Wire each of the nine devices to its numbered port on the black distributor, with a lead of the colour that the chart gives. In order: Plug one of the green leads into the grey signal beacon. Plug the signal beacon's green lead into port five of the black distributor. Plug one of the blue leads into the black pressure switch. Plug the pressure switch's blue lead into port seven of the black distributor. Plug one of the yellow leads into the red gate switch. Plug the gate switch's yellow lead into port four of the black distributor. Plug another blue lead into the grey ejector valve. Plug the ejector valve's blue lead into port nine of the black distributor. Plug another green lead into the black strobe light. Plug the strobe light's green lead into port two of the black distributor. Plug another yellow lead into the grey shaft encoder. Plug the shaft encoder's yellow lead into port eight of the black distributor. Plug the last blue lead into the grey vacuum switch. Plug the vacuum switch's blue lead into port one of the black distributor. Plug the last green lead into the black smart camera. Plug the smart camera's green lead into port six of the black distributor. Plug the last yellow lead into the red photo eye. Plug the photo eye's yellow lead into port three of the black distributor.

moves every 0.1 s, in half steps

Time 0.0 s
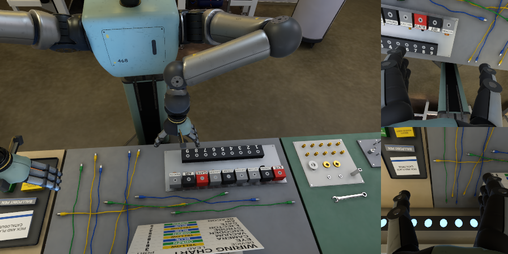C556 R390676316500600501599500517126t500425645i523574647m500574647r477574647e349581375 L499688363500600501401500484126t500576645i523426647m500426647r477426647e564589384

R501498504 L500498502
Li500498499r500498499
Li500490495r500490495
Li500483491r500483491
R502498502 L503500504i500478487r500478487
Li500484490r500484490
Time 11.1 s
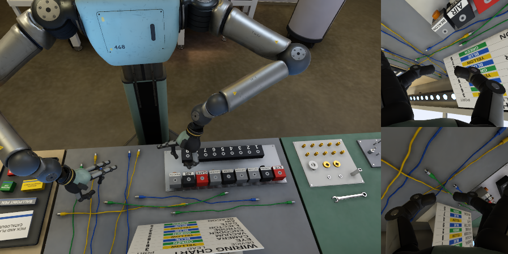C556 R422733334537592511549471582028t500477629i523603629m500522630r477603629e343641373 L502715356469588464576500435032t500526629i523399630m500476631r477397629e591621404

R542512504493464516500e561488439
R531508500491466518500e560482443
R522504496491466518500e557478448
R513500491489470518500e552476455
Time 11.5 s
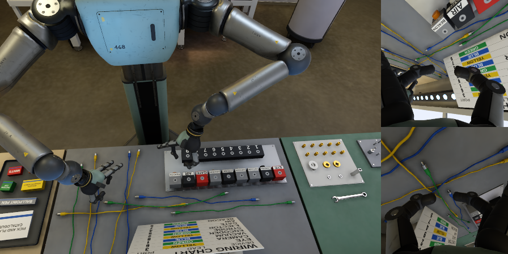C556 R428735334522597513528481594028t500477629i523603629m500522630r477603629e355637361 L502715356469588464576500435032t500526629i523399630m500476631r477397629e591621404

R506498489489474518500e547476462
R502496487491476518500e546476466
R499496486493480516500e539476472
R497494486493484514500e534478477
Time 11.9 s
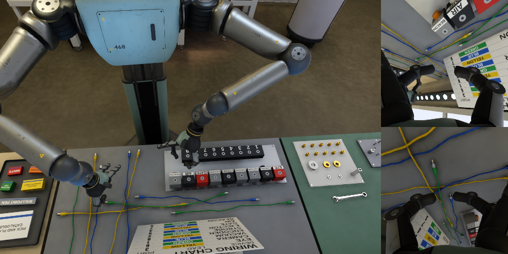C556 R429735331508599509513490599028t500477629i523603629m500522630r477603629e364632354 L502715356469588464576500435032t500526629i523399630m500476631r477397629e591621404

R494494489494486511500e527484482
R494494493495490507500e520488488
R497496495497494505500e514492491
hold
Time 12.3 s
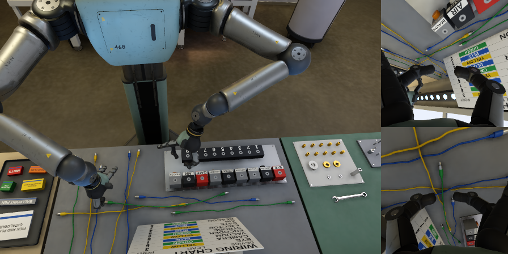C556 R428734328501600506505494600028t500477629i523603629m500522630r477603629e368629351 L502715356469588464576500435032t500526629i523399630m500476631r477397629e591621404

hold
R498498502498500500500
hold
hold
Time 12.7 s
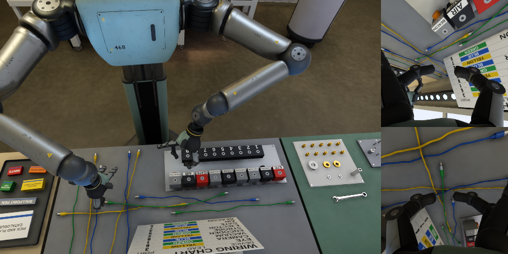C556 R427734328500600505505495600028t500477629i523603629m500522630r477603629e368629351 L502715356469588464576500435032t500526629i523399630m500476631r477397629e591621404

B498501500
B491507498
B481516494
B470525491
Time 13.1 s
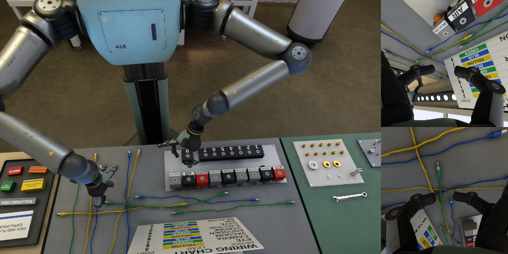C556 R428735332501600506506494600028t500477629i523603629m500522630r477603629e369629356 L503716359469588465575500434032t500526629i523399630m500476631r477397629e593621407

B462532490
B456537489
B454538488
B455537488
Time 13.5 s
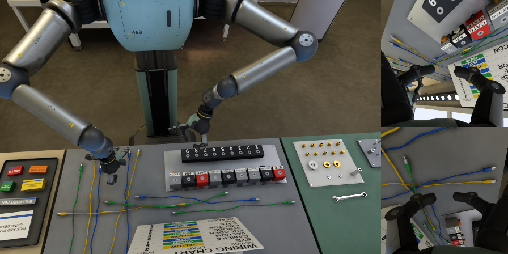C556 R437734355501600505509495599028t500477629i523603629m500522630r477603629e378629379 L513715379468588465573500432032t500526629i523399630m500476631r477397629e604621423

B461532489
B469525492
B479517495
B490509497
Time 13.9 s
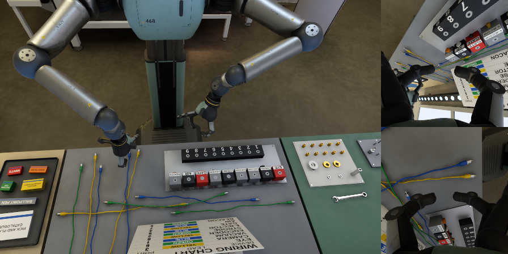C556 R444734371500600505512495599028t500477629i523603629m500522630r477603629e385629397 L520715394467588466571500430032t500526629i523399630m500476631r477397629e612621435

hold
hold
hold
hold
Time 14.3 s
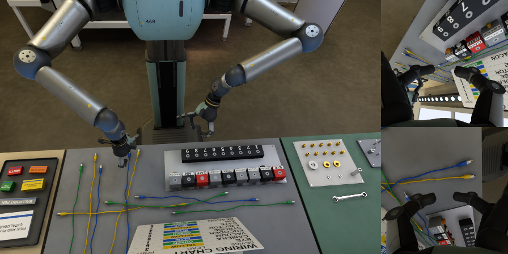C556 R443735370501600505512495599028t500477629i523603629m500522630r477603629e385629398 L520715393467588467571500430032t500526629i523399630m500476631r477397629e612621435

hold
hold
hold
hold
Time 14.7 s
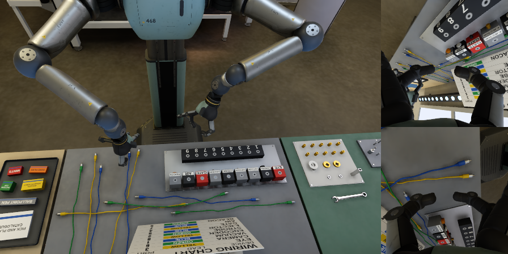C556 R444734371501600505512495599028t500477629i523603629m500522630r477603629e385629398 L520715394467588466571500430032t500526629i523399630m500476631r477397629e612621435

hold
R484500462500498500500
R468502425
R463504408500496500500
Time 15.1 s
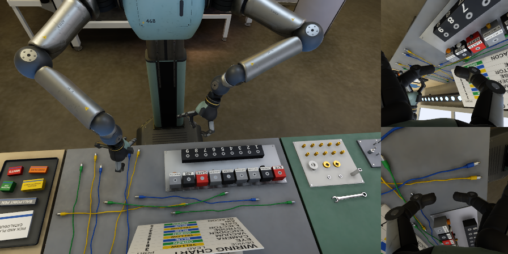C556 R440735362501600505511495599028t500477629i523603629m500522630r477603629e387628397 L520715394467588466571500430032t500526629i523399630m500476631r477397629e612621435

R463506408
R461504406498496500500
R461504410498496500500
R465508417
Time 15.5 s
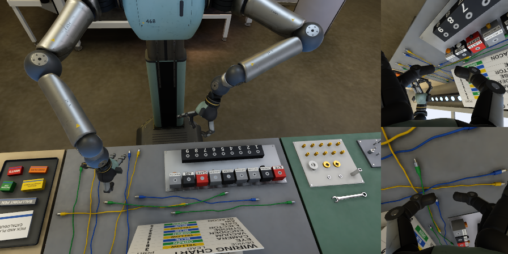C556 R432736342501600506508494600028t500477629i523603629m500522630r477603629e397629393 L520715393467588466571500430032t500526629i523399630m500476631r477397629e612621435

R469514427500498500500
R476530444500496500500
R485546464e612550498
R489562484498498502500e609564513
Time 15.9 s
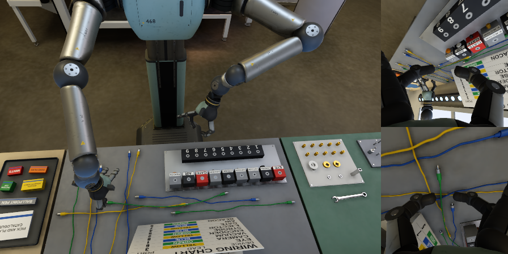C556 R427743329501600507506493600028t500477629i523603629m500522630r477603629e418636390 L520715393467588466571500430032t500526629i523399630m500476631r477397629e612621435

R495562495496498503500e587572525
R500540502e549554523
R501514506498498500500e518524511
hold
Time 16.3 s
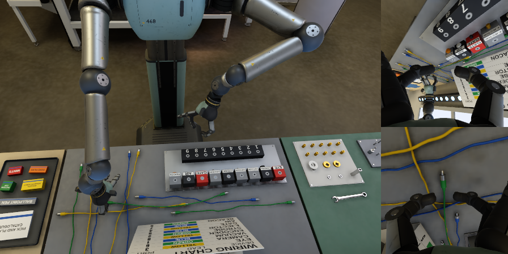C556 R427752327500600506504494600028t500477629i523603629m500522630r477603629e429646394 L520715394467588466571500430032t500526629i523399630m500476631r477397629e612621435

hold
hold
hold
R498496509
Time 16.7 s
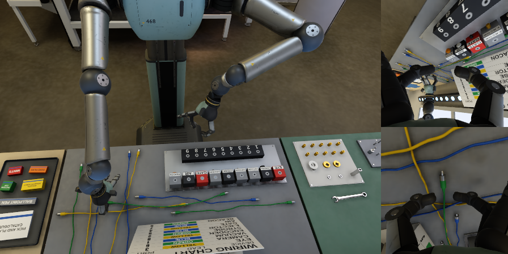C556 R427752327500600505504495600028t500477629i523603629m500522630r477603629e429646394 L520715393467588466571500430032t500526629i523399630m500476631r477397629e612621435

hold
R496496509
hold
hold
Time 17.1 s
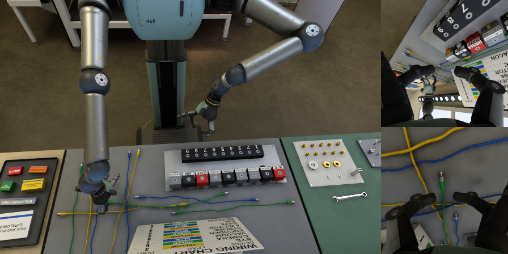C556 R427752328500600505504495600028t500477629i523603629m500522630r477603629e429645394 L520715393467588466571500430032t500526629i523399630m500476631r477397629e612621435

hold
R499494506
L498502502
Re499504496 L498510502e498510498
Re495508495 L498516502e500518498
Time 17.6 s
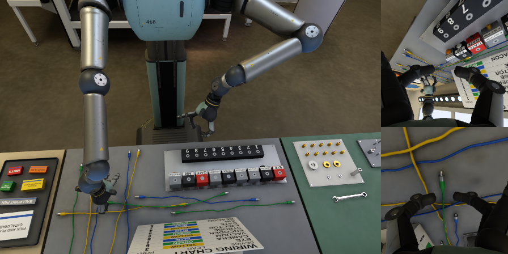C556 R427752328500600505504495600028t500477629i523603629m500522630r477603629e429645394 L520717394467588466571500430032t500526629i523399630m500476631r477397629e612622435

R499496504e493508493 L500520502e500524498
Re486506493 L500522500e500526498
Re476506491 L498526502e498528498
Re465504491 L498528502e498530498
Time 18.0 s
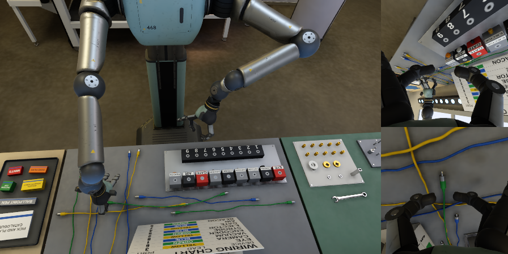C556 R427752327500600505504495600028t500477629i523603629m500522630r477603629e425647392 L520723394467588466571500430032t500526629i523399630m500476631r477397629e612628435

Re462506493 L498528502e498530498
Re466508495 L498528502e498530498
Re475508497 L498526502e498528498
Re485510497 L500522502e498524498
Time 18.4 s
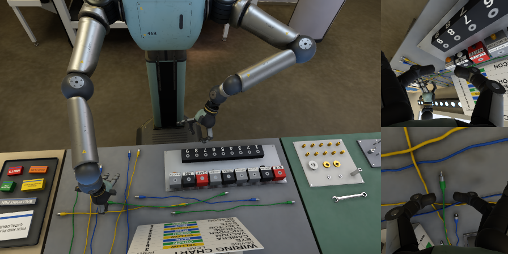C556 R427752328500600505504495600028t500477629i523603629m500522630r477603629e415648390 L520729394467588466571500430032t500526629i523399630m500476631r477397629e612634435

L500518502e498520498
L500512502e498514498
L498506502
L498502502
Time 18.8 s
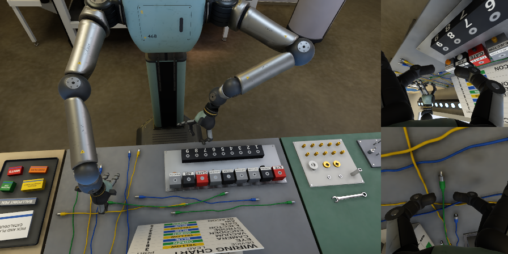C556 R427752328500600505504495600028t500477629i523603629m500522630r477603629e412649390 L520731394467588466571500430032t500526629i523399630m500476631r477397629e612637435

hold
hold
hold
R487522505
R475544505
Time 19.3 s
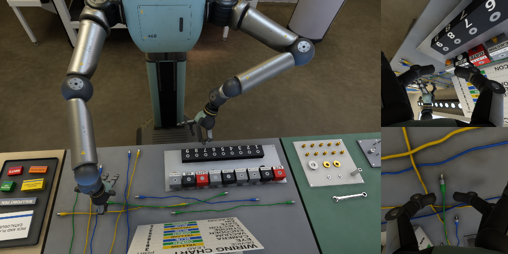C556 R425755328500600506504494600028t500477629i523603629m500522630r477603629e414650390 L520731394467588466571500430032t500526629i523399630m500476631r477397629e612637435

R477548507
R485536505
R493526506
R497518507
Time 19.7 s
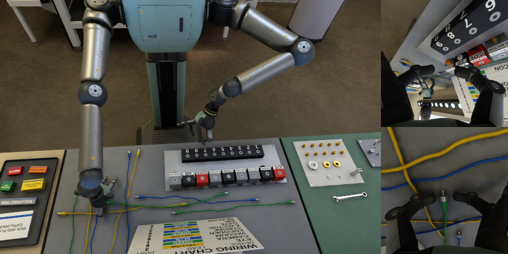C556 R422763328500600506504494600028t500477629i523603629m500522630r477603629e424658392 L520731394467588466571500430032t500526629i523399630m500476631r477397629e612637435

R501508506
Rt500499500
hold
Rt500500501m500499500
Rt500504501m500495500
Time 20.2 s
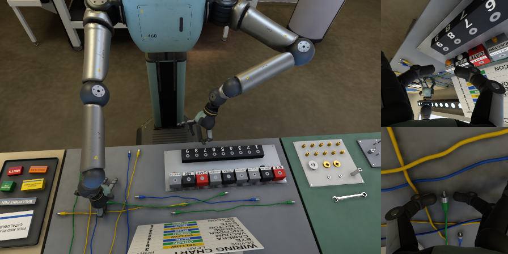C556 R422763327500600505504495600026t500478628i523603629m500522630r477603629e425659392 L520731394467588466571500430032t500526629i523399630m500476631r477397629e612637435

hold
Rm500495500
Rt500503501m500495500
Rm500495500
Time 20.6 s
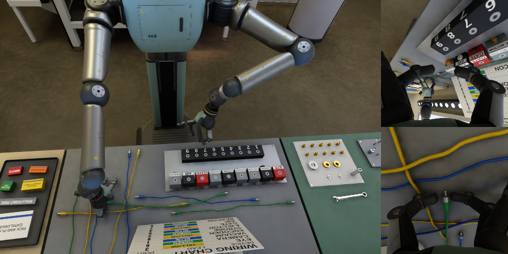C556 R422763327500600504504496600018t500481628i523603629m500516630r477603629e425659392 L520731394467588466571500430032t500526629i523399630m500476631r477397629e612637435

Rt500503500m500495500
Rt500503500m500495500
Rt500504500m500495500
Rm500495500
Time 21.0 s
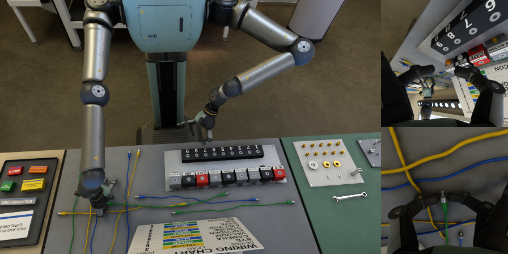C556 R422763327500600504504496600011t500483628i523603629m500511631r477603629e425659392 L520731394467588466571500430032t500526629i523399630m500476631r477397629e612637435

Rt500502499i500499501m500495497r500499501
Rt500509495i500495504m500485490r500495504
Rt500515491i500494505m500476482r500494505
Rt500517490i500494505m500474480r500494505
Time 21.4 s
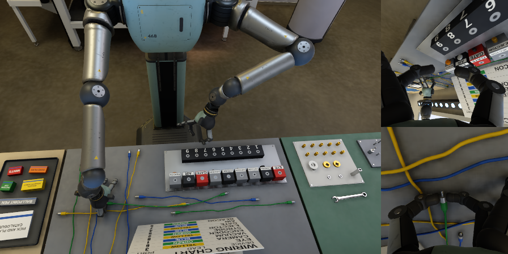C556 R422764327500600505504495600007t500484627i523600632m500509629r477600632e425659392 L520731394467588466571500430032t500526629i523399630m500476631r477397629e612637435

Ri500494505m500475481r500494505
R498494513i500494505r500494505
R498484511t500517491i500493505r500493505e474484495
R498474509t500517490i500493505r500493505e455472491
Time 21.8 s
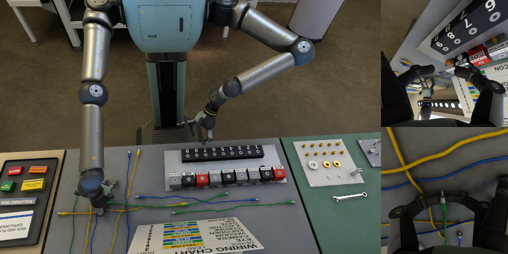C556 R422763328500600505504495600006t500485628i523593637m500508629r477593637e423657392 L520731394467588466571500430032t500526629i523399630m500476631r477397629e612637435

R497466507i500494504r500494504e455466491
R499460506i500494504r500494504e464468493
R501456506e469472498
R499470506e486486501
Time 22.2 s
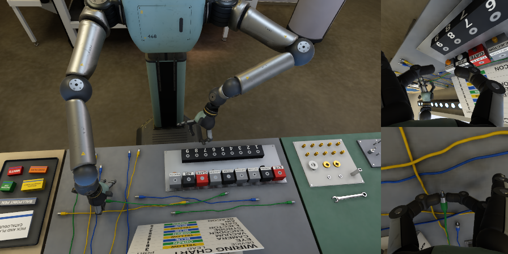C556 R422755328500600505504495600006t500485628i523586642m500509630r477586642e412650390 L520731394467588466571500430032t500526629i523399630m500476631r477397629e612637435

hold
hold
R501498504
hold
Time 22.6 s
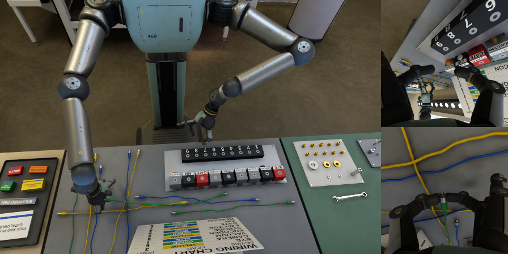C556 R422754328500600505504495600006t500485628i523585642m500509630r477585642e411649390 L520731393467588466571500430032t500526629i523399630m500476631r477397629e612637435

hold
hold
hold
R499500504
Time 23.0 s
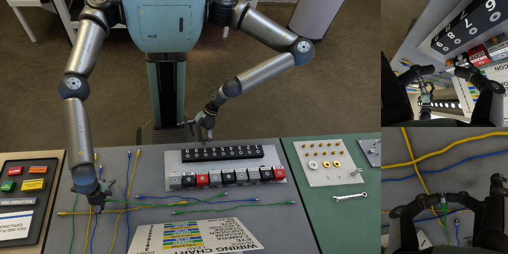C556 R422754328500600505504495600006t500485628i523585642m500509630r477585642e412649390 L520731394467588466571500430032t500526629i523399630m500476631r477397629e612637435

hold
hold
hold
R499494504 L500494502
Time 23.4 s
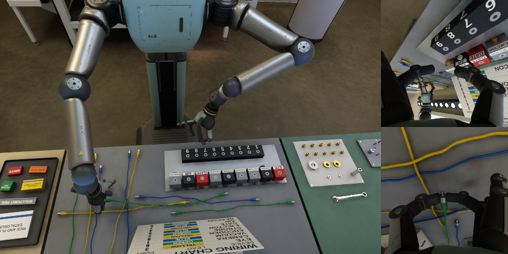C556 R422754328500600506504494600006t500485628i523585642m500509630r477585642e412649390 L520731394467588466571500430032t500526629i523399630m500476631r477397629e612637435

R499480504e506486501 L500480502e500484498
R499462504e502468500 L498464502e500468498
R499452504e500460500 L498454502e500460498
R499458506e502466500 L498458502e498462498
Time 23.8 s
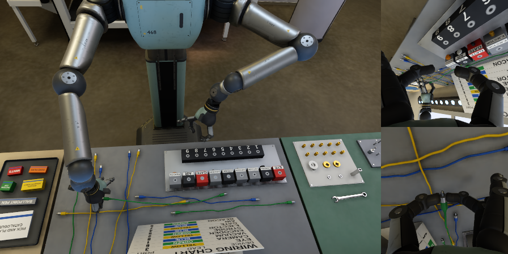C556 R422746328500600505504495600006t500485628i523585642m500509630r477585642e410643390 L520724394467588466571500430032t500526629i523399630m500476631r477397629e612631435

R501466506e508474500 L498466502e498470498
R501472506e513478502 L500474502e498474498
R501470504e513474502 L500472500e498470498
R499468504e512472500 L500470502e498470498
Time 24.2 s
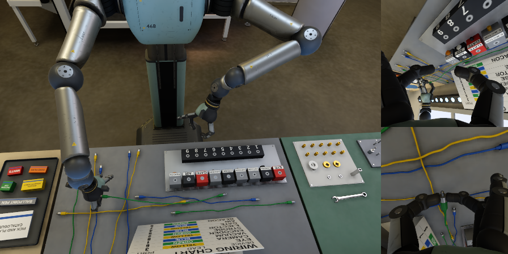C556 R422740328500600505504495600006t500485628i523585642m500509630r477585642e410636390 L520717393467588466571500430032t500526629i523399630m500476631r477397629e612625435

R499470504e516476501 L498472502e498472498
Re521488502 Le498482498
L498496502
hold
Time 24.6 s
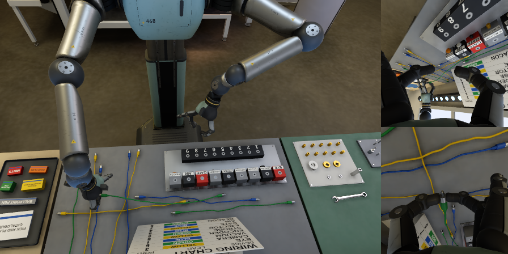C556 R422738328500600506504494600006t500485628i523585642m500509630r477585642e412633390 L520715394467588466571500430032t500526629i523399630m500476631r477397629e612621435

hold
hold
R462478512496504493500
R426458517493508485500
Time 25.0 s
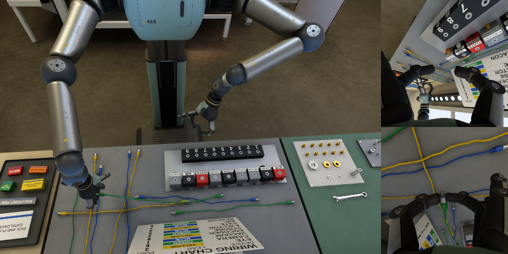C556 R417735329503600504506496600006t500485628i523585642m500509630r477585642e406631391 L521715393467588466571500430032t500526629i523399630m500476631r477397629e612621435

R406448517493510483500
R408452519494510483500
R412452518494510483500
R420454518496510482500
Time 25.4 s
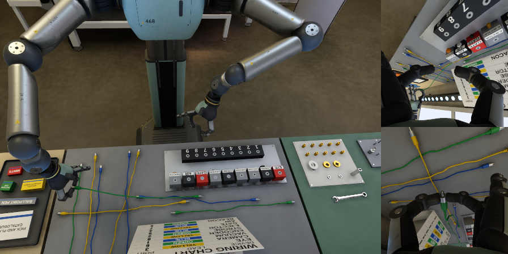C556 R398725332516599499513499599006t500485628i523585642m500509630r477585642e380625400 L520715394467588466571500430032t500526629i523399630m500476631r477397629e612621435

R431456520499512484500
R441458520499516486500
R455460521501520485500
R473464526505524487500
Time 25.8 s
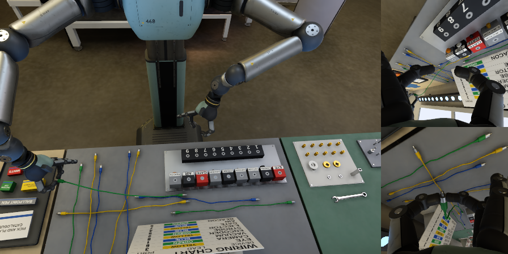C556 R387717336527596496526497597006t500485628i523585642m500509630r477585642e368622408 L520715394467588466571500430032t500526629i523399630m500476631r477397629e612621435

R487466527510528490500
R502468528513530491500
R508468529513534491500
R508470529512534489500
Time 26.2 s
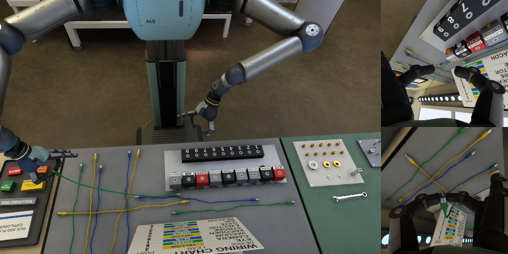C556 R387710341532595497548486587006t500485628i523585642m500509630r477585642e362620414 L520715393467588466571500430032t500526629i523399630m500476631r477397629e612621435

R506470529512532489500
R506470529510532490500
R506472529510532488500
R508470529509532486500
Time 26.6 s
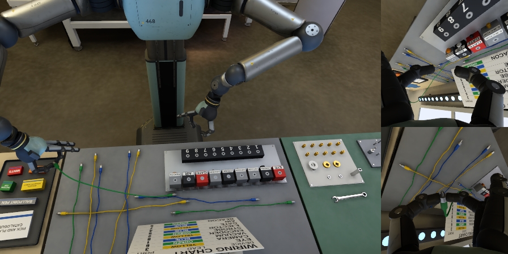C556 R388704347539592496566475571006t500485628i523585642m500509630r477585642e355620421 L520715394467588466571500430032t500526629i523399630m500476631r477397629e612621435

R508470529509532486500
R508470529509534486500
R508470529507534486500
R508470529507532486500
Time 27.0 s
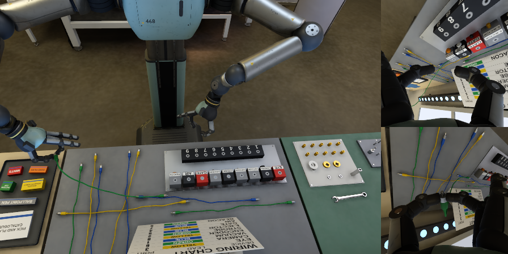C556 R390698353546588491578464551006t500485628i523585642m500509630r477585642e349619431 L520715393467588466571500430032t500526629i523399630m500476631r477397629e612621435

R506470529507530484500
R508470529509530484500
R508470531511528484500
R508468531513526483500
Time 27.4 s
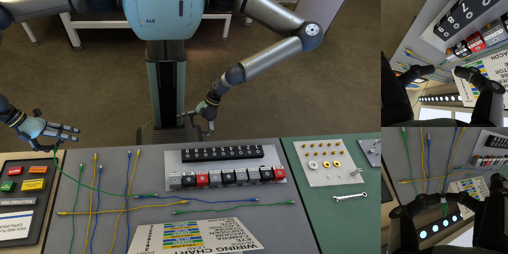C556 R391692359554583486582452530006t500485628i523585642m500509630r477585642e344617441 L520715393467588466571500430032t500526629i523399630m500476631r477397629e612621435

R509468533516524480500
R509470535516522480500
R509470535519520482500
R509470537522518479500
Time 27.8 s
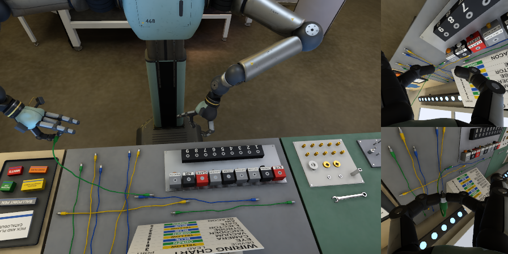C556 R393685366563577488578438508006t500485628i523585642m500509630r477585642e341614449 L520715394467588466571500430032t500526629i523399630m500476631r477397629e612621435

R509470537524516479500
R509470537524514479500
R509470537524514477500
R512470538526514476500
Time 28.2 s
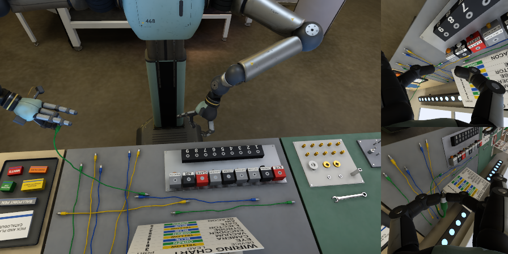C556 R395679374574567493566426487006t500485628i523585642m500509630r477585642e340613453 L520715393467588466571500430032t500526629i523399630m500476631r477397629e612621435

R510470541526514476500
R510470539526512478500 L495500505
R510470539526512478500 L461512518500502500500
R512470538524514477500 L423524532498506500500
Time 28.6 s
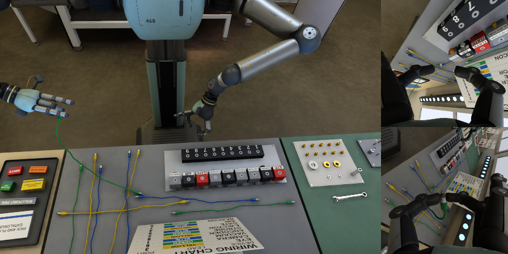C556 R397672382583555497551421465006t500485628i523585642m500509630r477585642e338611459 L514717396466588467570500429032t500526629i523399630m500476631r477397629e610622432

R510472539526514476500 L402530540498508500500
R508472539526514476500 L402530542498506502500e422542438
R510470539524514477500 L406530539498506502500
R512470540524514477500 L405528535498508502500
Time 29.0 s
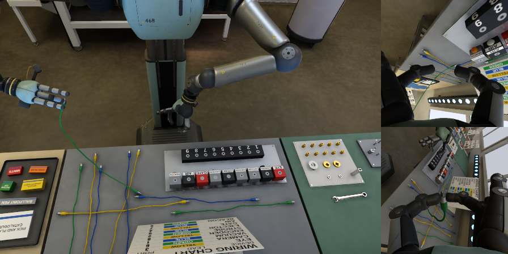C556 R399666390591541497533423446006t500485628i523585642m500509630r477585642e337606468 L493724404464588468566500425032t500526629i523399630m500476631r477397629e594632419

R512468538526514478500 L412524520500508502500
R509466535526514478500e500500543 L422518499500506500500
R506466527526514476500 L433510473498506500500
R504464522524514477500 L441504449498508502500
